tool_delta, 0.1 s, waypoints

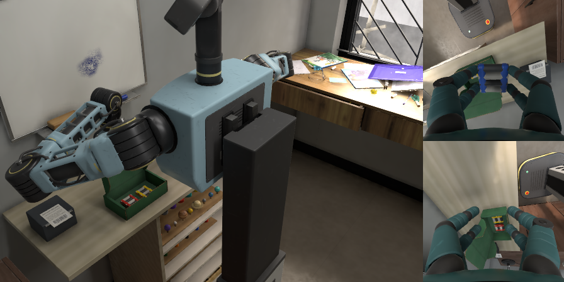R -113 810 1278, -24 97 -3, 59 12 -80, 45, tips 19 -31 131, 19 31 131, -19 30 131, -19 -31 131. L -303 742 1006, -1 100 -1, -89 -1 -46, 45, tips 19 30 131, 19 -31 131, -19 -31 131, -19 31 131. Base. Camera 1865, 0 55 84, 100 0 0

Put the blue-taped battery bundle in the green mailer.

R508505538500501500501t500500500i500500500r500500500 L500499540500499499485t500485497i500526492m500526492r500476493 B500500501
